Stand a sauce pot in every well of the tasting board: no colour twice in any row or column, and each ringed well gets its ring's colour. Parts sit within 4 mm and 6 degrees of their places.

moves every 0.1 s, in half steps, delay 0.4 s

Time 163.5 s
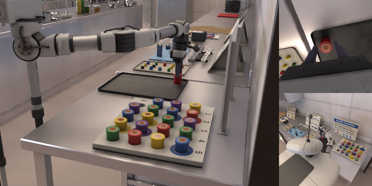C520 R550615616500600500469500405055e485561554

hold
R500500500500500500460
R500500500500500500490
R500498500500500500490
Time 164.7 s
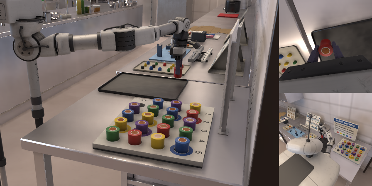C520 R549604615501600500469500405041e484555552

R444500404
R444500404
R446502404
R446502404
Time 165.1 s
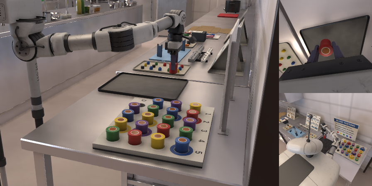C520 R539599596501600501469501405041e482554527

R445500406
R445500406
R446500404
R446500404e432516419
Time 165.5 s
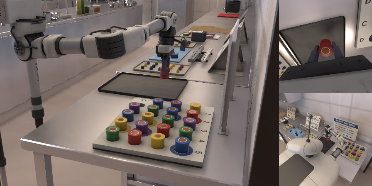C520 R527599576501600500469500405041e473555504

R446500404e422494422
R445502406e415478427
R449506410e418488437
R456514423
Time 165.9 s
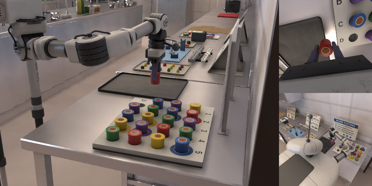C520 R515599555500600500469500405041e459556485

R469524447
R483528470500500500500
R493530489
R498528498
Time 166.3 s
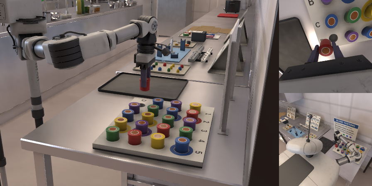C520 R504601536500600500469500405041e442555472

R500516500
hold
hold
R500518500
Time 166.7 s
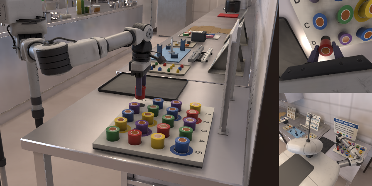C520 R502607532500600500469500405041e438558469

R500534500
R500540500
R500536500500500500514
R500522500
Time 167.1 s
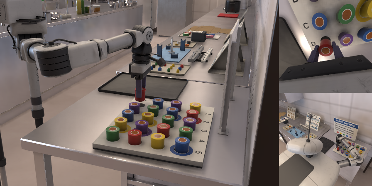C520 R502609532500600500469500405041e438559469

hold
R500500500
hold
hold
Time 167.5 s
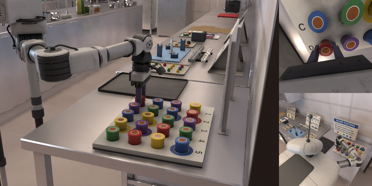C520 R502616532500600500469500405041e438562469

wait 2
R500474500
R500448500500500500540
R500426500500500500540
R502416504500500500540
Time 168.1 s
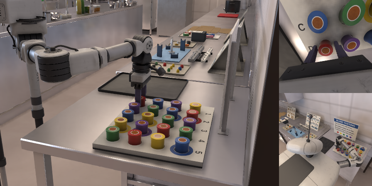C520 R502616532500600500469500405055e438562469

R507406515500500500540
R511404529500500500540e522432524
R517416552500500502529e532420537
R523434571e547436549
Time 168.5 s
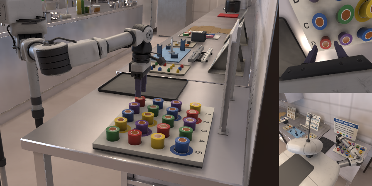C520 R502602532500600500469500405066e438555469

R526462575500500500500e553462552
R525484571
R519496554
R510498537
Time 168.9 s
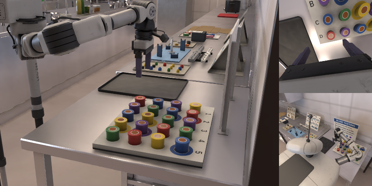C520 R506583543500600500469500405109e445540477

R504500519
hold
hold
hold
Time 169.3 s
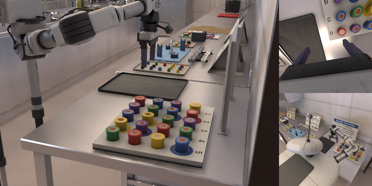C520 R510581555500600500469500405109e454537485

hold
hold
hold
hold
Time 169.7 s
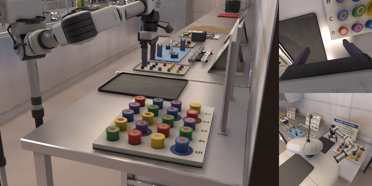C520 R510581556500600500469500405109e454537486

hold
hold
hold
hold
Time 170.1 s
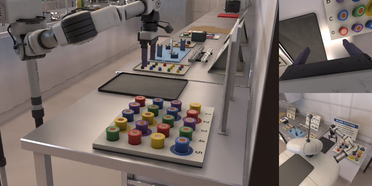C520 R510581556500600500469500405109e454537486

done
